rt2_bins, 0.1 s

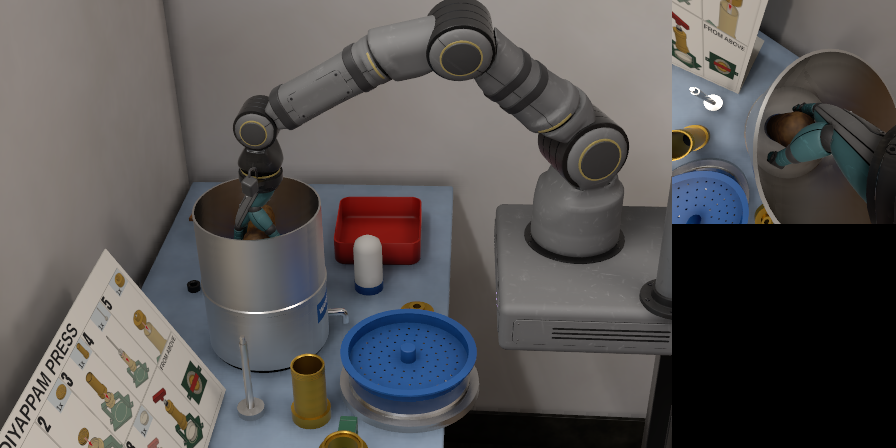R 515 62 941, -51 21 -84, 77 -32 -55, 76, tips 12 25 106, 21 112 91, 3 115 97. Base. Camera 237 1311 1780, 12 -84 -53, -99 -11 -5

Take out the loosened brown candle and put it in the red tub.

0 132 131 128 128 128 83 16 128 128 128 128 128 128 128 128 128 128 128 128
